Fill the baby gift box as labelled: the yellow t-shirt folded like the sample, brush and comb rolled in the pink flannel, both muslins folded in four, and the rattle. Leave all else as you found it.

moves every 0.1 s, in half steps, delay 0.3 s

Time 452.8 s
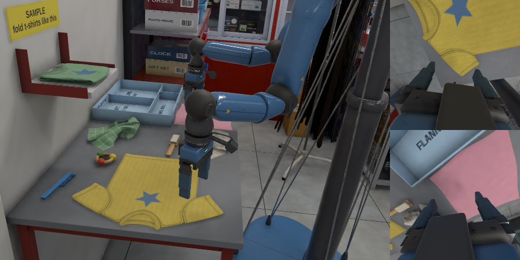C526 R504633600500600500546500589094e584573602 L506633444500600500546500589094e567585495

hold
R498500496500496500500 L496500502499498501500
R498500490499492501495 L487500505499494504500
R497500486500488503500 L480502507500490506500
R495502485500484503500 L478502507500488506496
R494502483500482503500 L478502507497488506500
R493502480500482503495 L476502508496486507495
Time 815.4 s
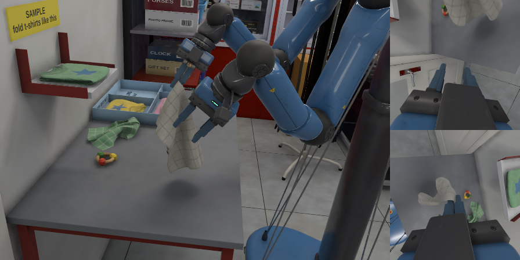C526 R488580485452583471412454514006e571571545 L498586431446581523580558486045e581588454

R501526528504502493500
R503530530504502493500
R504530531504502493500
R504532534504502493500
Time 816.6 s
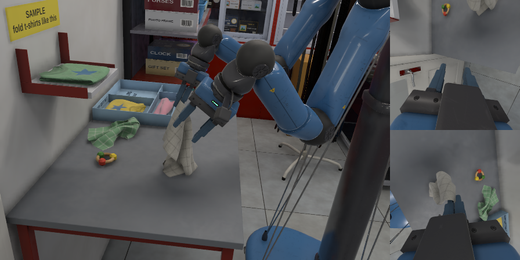C526 R491603507465592482407467515006e574579556 L498586431446581523580558486045e581588454

R506548546505502488500
R506548544505502491500
R508546542504502490500
R508546542504502490500
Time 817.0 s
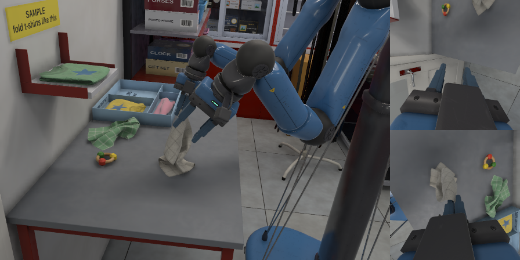C526 R492614517472595486405474515006e576581561 L498586431446581523580558486045e581588454

R508546542504502490500
R508548542505500488500
R509544541504500490500
R508542539504502490500
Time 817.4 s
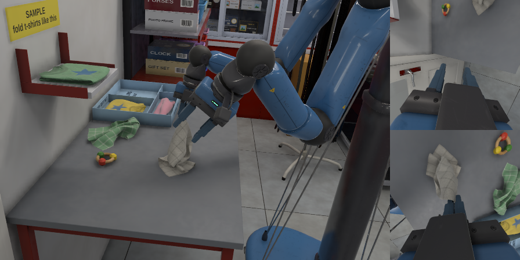C526 R494626528481598490403482516006e577583566 L498586431446581523580558486045e581588454

R508540539504500490500
R507536536504500493500
R509534535504500493500
R507530536504500493500
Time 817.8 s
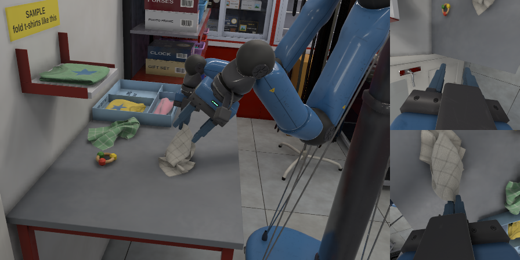C526 R495635536488599492402489516006e577584568 L498586431446581523580558486045e581588454

R506528535505502494500
R507526534505502494500
R509524532505500494500
R507522531505500494500
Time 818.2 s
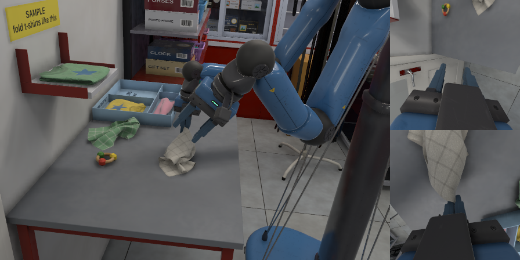C526 R497643545494600496401495516006e577584571 L498586431446581523580558486045e581588454

R507520531505500494500
R504516528
R504514525501500499500
R505510524
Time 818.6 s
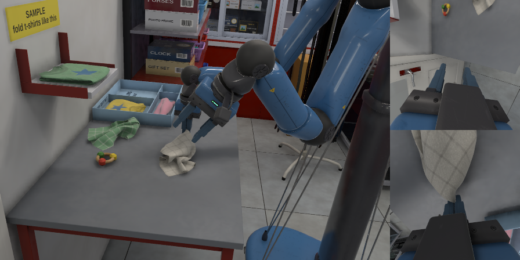C526 R499649552499600500401499516006e576584573 L498586431446581523580558486045e581588454

R505506524
R504504522
R505504521
R504504517
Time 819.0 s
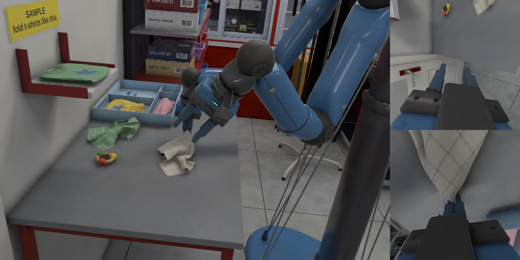C526 R500651557500600500401500516006e577585574 L498586431446581523580558486045e581588454

R503504511
R502502507
hold
R500498500
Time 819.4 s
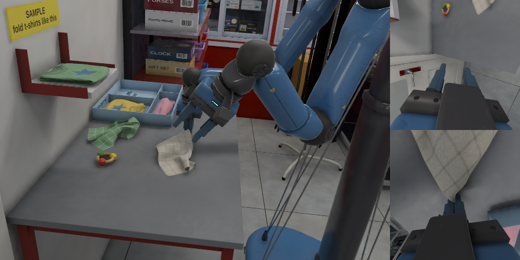C526 R500652561499600500401499516006e579586576 L498586431446581523580558486045e581588454

hold
hold
hold
R500500500500500500490
hold
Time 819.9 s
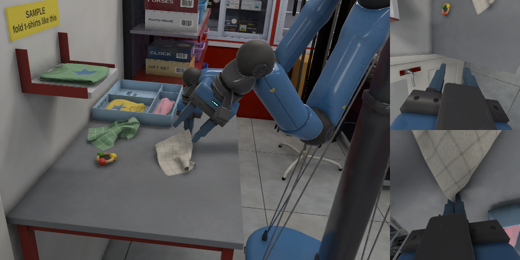C526 R500652561499600500401499516006e579586576 L498586431446581523580558486045e581588454

hold
hold
hold
hold
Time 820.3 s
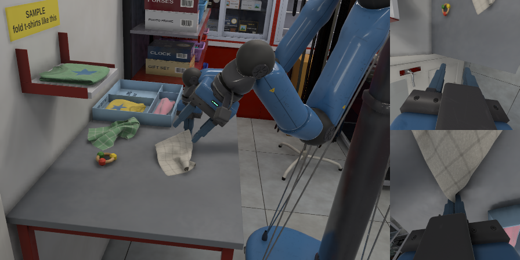C526 R500652561499600500401499516006e579586576 L498586431446581523580558486045e581588454

hold
hold
hold
R499498501502502504500
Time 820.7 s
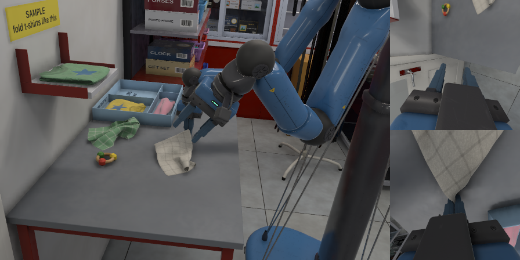C526 R500652561499600500401499516006e579586576 L498586431446581523580558486045e581588454

hold
R500498500500500500500
hold
R500500500
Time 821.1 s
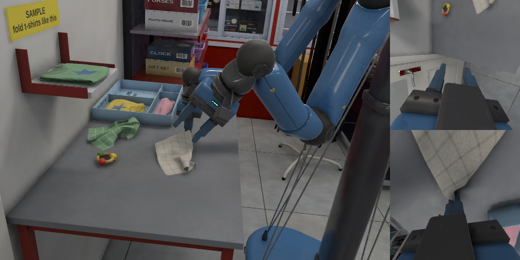C526 R500652561499600500401499516002e579586576 L498586431446581523580558486045e581588454

R500500500499500499510
hold
hold
hold
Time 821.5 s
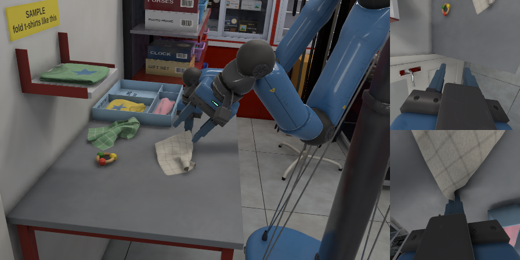C526 R500652561499600500401499516002e579586576 L498586431446581523580558486045e581588454

R501500501500500500512
hold
R500498500500500500512
R500498500
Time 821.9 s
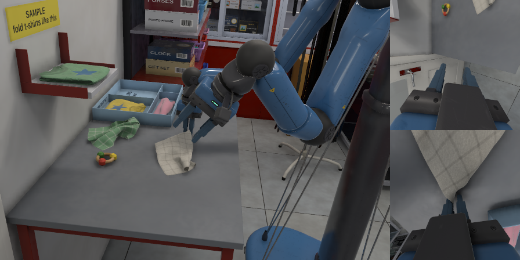C526 R500652561500600500401500516012e579586576 L498586431446581523580558486045e581588454

hold
R502496504
R502492507500500500504
R501486511
